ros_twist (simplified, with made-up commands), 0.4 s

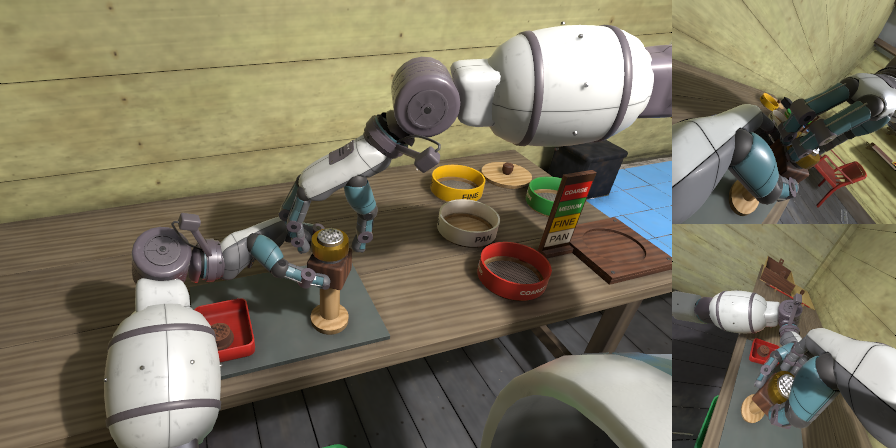R 616 314 192, 2 0 -100, 7 100 0, 63, tips 22 16 154, 30 100 155, 6 100 154. L 623 320 137, -32 -91 -26, -95 32 1, 52, tips 21 -21 153, 30 -92 155, 6 -94 154. Base. Camera 50 324 622, 82 -3 -58, -2 -100 1

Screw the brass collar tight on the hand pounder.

right_twist: {linear: {x: 0.002, y: -0.004, z: -0.001}, angular: {x: -0.02, y: -0.01, z: 1.36}}
right_gripper: {position: 0.063}
right_thumb: {thumb_x: 0.000, thumb_y: 0.000, thumb_z: 0.000}
right_index: {index_x: 0.000, index_y: 0.000, index_z: 0.000}
right_middle: {middle_x: 0.000, middle_y: 0.000, middle_z: 0.000}
left_twist: {linear: {x: 0.000, y: 0.000, z: 0.000}, angular: {x: 0.00, y: 0.00, z: 0.00}}
left_gripper: {position: 0.037}
left_thumb: {thumb_x: 0.000, thumb_y: 0.000, thumb_z: 0.000}
left_index: {index_x: 0.000, index_y: 0.000, index_z: 0.000}
left_middle: {middle_x: 0.000, middle_y: 0.000, middle_z: 0.000}
cmd_vel: {linear: {x: 0.000, y: 0.000}, angular: {z: 0.000}}
